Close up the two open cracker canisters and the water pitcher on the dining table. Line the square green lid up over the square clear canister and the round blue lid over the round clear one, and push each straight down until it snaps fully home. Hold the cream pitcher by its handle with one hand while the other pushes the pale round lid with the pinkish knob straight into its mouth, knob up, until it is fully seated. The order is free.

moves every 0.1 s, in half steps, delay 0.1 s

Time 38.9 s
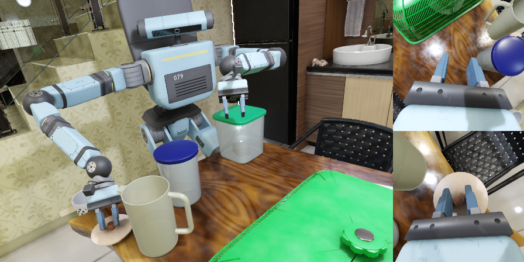C523 R422631390519575437404500471019e345552479 L524573436493571429401500510040e588551547

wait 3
R500496500
R500488500500498500500
R502474504500496500500
R503462508500492500500
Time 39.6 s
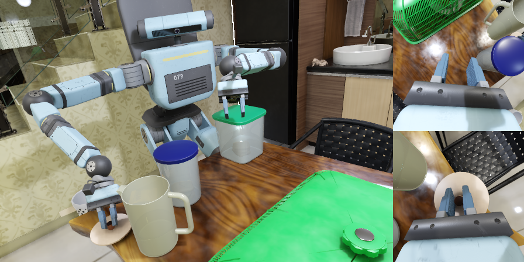C523 R422629391520575437405500470019e344552480 L524573435493571429401500510040e588551547

R508444515500486500500
R511430524501480499500
R514418529500472500500
R520412532500468500500
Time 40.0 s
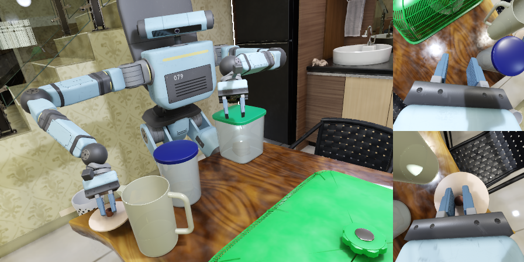C523 R424616395527575440409500458019e338550486 L524573435493571429401500510040e588551547

R524408530500466500500
R526410527500466500500
R532412521500466500500
R540414513500464500500
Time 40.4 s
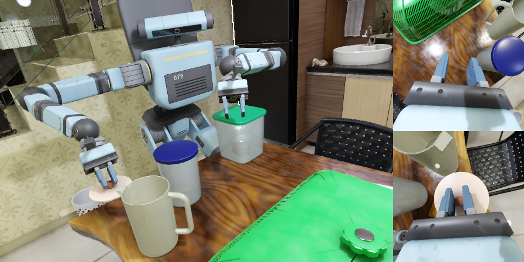C523 R429596401542575449423500437019e334550490 L524573436493571429401500510040e588551547

R549424497500464500500
R557438482500466500500e537478460 Le501500499
R564460464500466500500e551476449
R568478451500466500500e563478441
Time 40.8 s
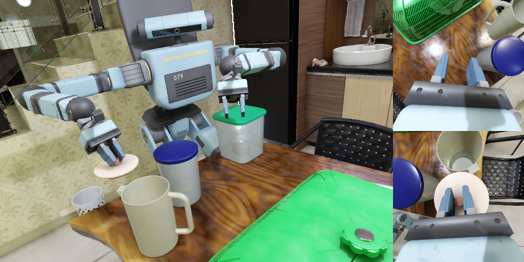C523 R440580399554575462442500418019e342546482 L524573436493571429401500510040e588551547

R567498440500466500500e577480435
R564508434500466500500
R554514439499470499500
R543516447499476499500
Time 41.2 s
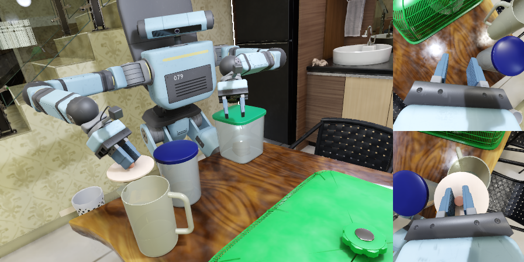C523 R455580386562576478466501406019e359543468 L524573435493571429401500510040e588552547

R528514464499484501500
R519508479499490501500
R508502491
hold
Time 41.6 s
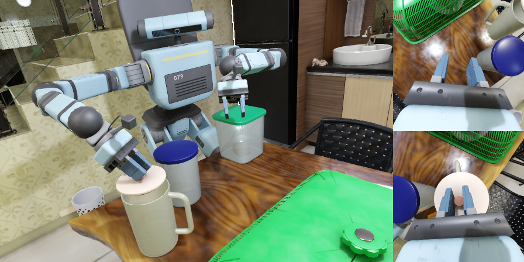C523 R461582379564576485477500403019e367544463 L524573435493571429401500510040e588552547

hold
R500500500
R500502500
hold
R500504500
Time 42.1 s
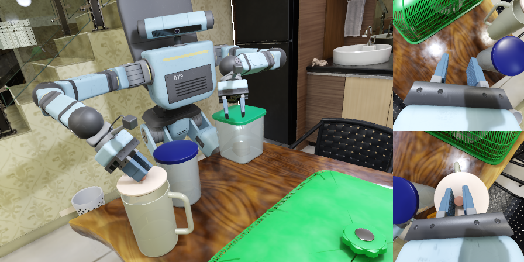C523 R461583379564576484476500403019e367544463 L524573435493571429401500510040e588552547

R500510500
R500514500
R500516500
R500516500
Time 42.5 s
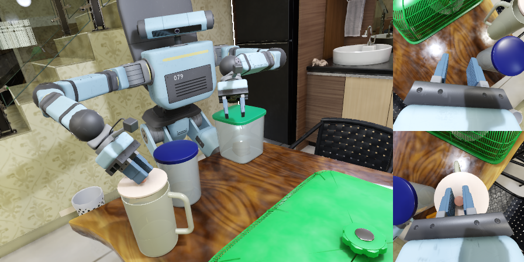C523 R461585379564575484476500403019e367545463 L524573435493571429401500510040e587552547

R501516499
R501512499
R500508500
R499508501
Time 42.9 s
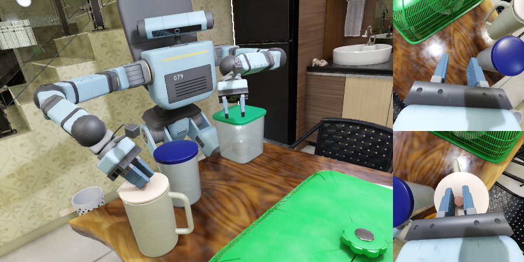C523 R461587379564575484476500403019e368546463 L524573436493571429401500510040e587552547

hold
R499508499500500500526 L500502500
hold
hold
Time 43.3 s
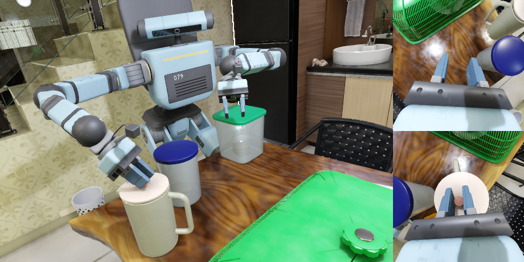C523 R461588379564575484476499403044e367546463 L524573436493570429401500510040e588552547

hold
R500502500
R500496500
R500486500
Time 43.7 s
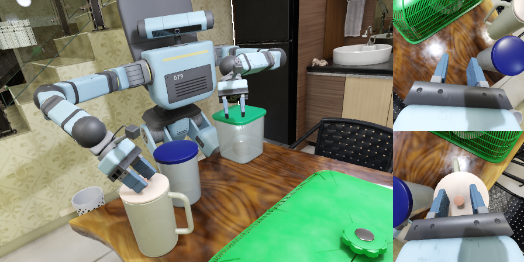C523 R461588379564575484476499403045e367546463 L524573436493571429401500510040e588552547

R504474498501500501500
R507466498502500504500
R514468497503500511500
R524476495505500518500
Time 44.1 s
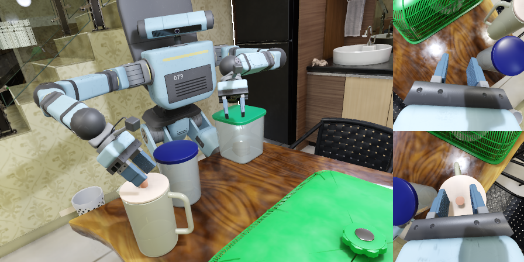C523 R462582379561578485476500403045e370543462 L524573436493571429401500510040e588552547

R535490492505500524500
R542502490507500531497e571470476
R543510489508500532500e584470474
R545516490507500534500e590476477
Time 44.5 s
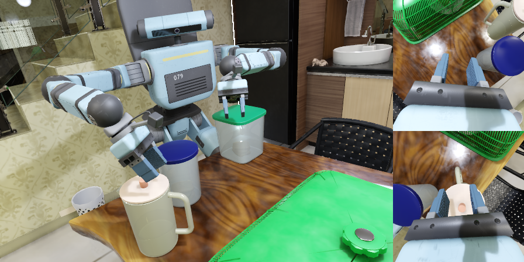C523 R471581377543590490477500403042e385537457 L524573436493571429401500510040e588551547

R541522491507500534500e593484480
R539522490507500534500
R532520492507500531500
R527520495505500524500
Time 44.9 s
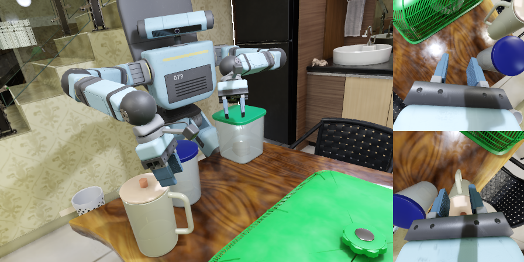C523 R480586374517598496477500403042e406535453 L524573436493571429401500510040e588552547

R517518497503500517500
R510512498503500511500
R504506498
hold
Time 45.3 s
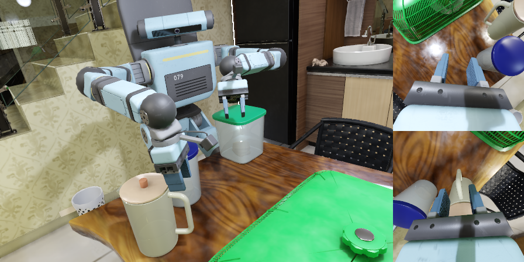C523 R482589374510599498477500403042e414535452 L524573436493571429401500510040e588552547

hold
hold
R500504500
R500510500
R499518501
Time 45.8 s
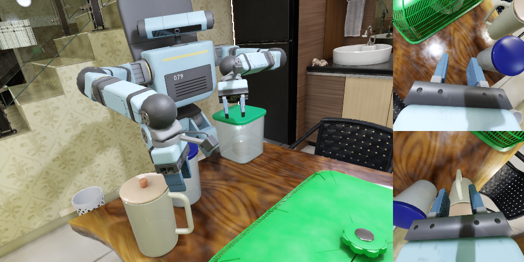C523 R482589374510599498477500403042e414536452 L524573436493571429401500510040e588552547

R499524501
R500532500500498500500
R499538499
R499542499500498500500
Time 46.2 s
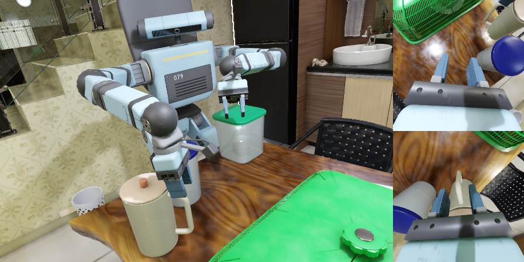C523 R482595374510599498478500403042e414539452 L524573436493571429401500510040e588552547

R497540500
R499536501500498500500
R499528501
R500518500
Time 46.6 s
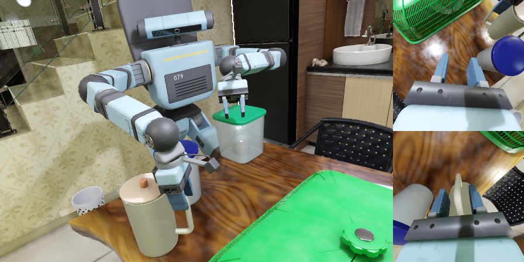C523 R481604374510599498479500402042e414543452 L524573436493571429401500510040e588552547

R500512500
hold
R500502500
R500500500500500500460
